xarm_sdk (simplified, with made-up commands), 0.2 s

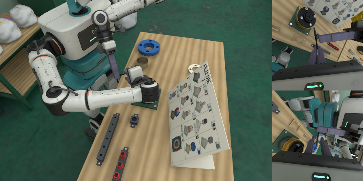R 370 -60 242, -75 43 -50, -44 25 87, 26. L 329 -88 232, 43 -25 -87, 75 -43 50, 5. Base. Camera 734 -472 824, -37 49 -79, 82 58 -3
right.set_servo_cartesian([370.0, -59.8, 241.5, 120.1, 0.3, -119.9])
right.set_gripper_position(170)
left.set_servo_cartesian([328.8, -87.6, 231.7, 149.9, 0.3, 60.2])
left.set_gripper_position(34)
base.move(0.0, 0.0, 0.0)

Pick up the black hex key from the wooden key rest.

right.set_servo_cartesian([381.7, -90.6, 247.2, 120.1, 0.2, -120.0])
left.set_servo_cartesian([330.2, -84.9, 231.2, 150.4, 0.4, 60.2])
left.set_gripper_position(2)
base.move(0.0, 0.1, 0.0)
